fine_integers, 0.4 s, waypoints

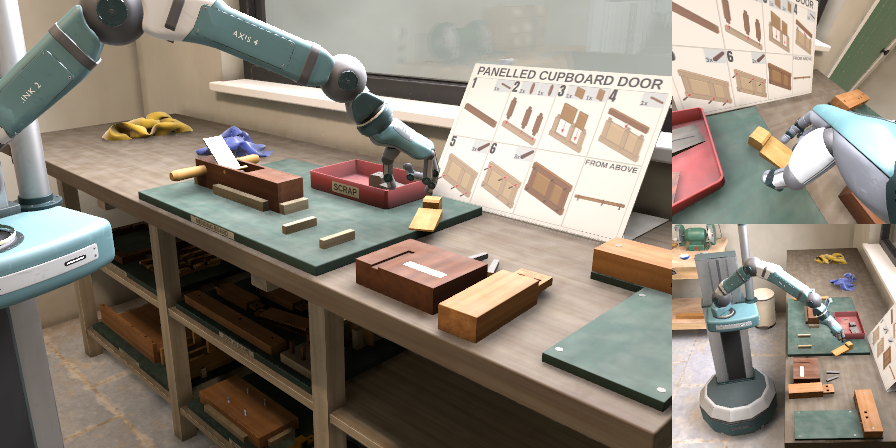R 504 560 85, -20 29 -93, 92 37 -8, 32, tips 15 14 124, 15 79 126, 7 43 74. Base. Camera 1089 -437 410, -57 75 -32, 80 60 -3
50427,56047,8524,-15831,-23072,-1879,3223,1501,1404,12444,1530,7944,12553,660,4310,7361,0,0,0

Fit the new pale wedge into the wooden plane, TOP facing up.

52264,61271,9102,-15747,-22427,-3668,3205,1507,1381,12443,1530,7963,12554,662,4375,7305,-5,0,3
